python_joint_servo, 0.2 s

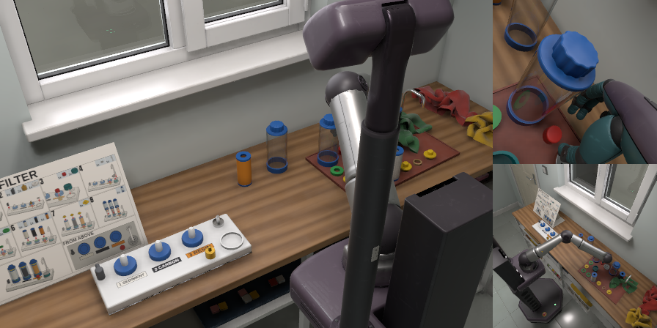R joints 24 67 -41 58 80 72 -104, 604 -344 884, -1 0 -100, 87 49 -1, 42, tips 15 18 124, 24 75 125, 6 75 125, -10 40 66, -22 39 60. Torso joints 673. Base. Camera -507 595 1868, 70 -37 -61, -49 -87 -4
arm.servo_j([0.414, 1.166, -0.717, 1.015, 1.390, 1.265, -1.816])
arm.gripper.move(0.042)
arm.move_thumb(0.015, 0.018, 0.124)
arm.move_index(0.024, 0.075, 0.125)
arm.move_middle(0.006, 0.075, 0.125)
arm.move_ring(-0.010, 0.040, 0.066)
arm.move_little(-0.022, 0.039, 0.060)
torso.move(0.673)
base.move(0.000, 0.000, 0.000)

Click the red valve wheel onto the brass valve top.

arm.servo_j([0.417, 1.182, -0.702, 1.018, 1.402, 1.249, -1.832])
arm.gripper.move(0.041)
arm.move_middle(0.006, 0.076, 0.125)
arm.move_little(-0.021, 0.039, 0.060)
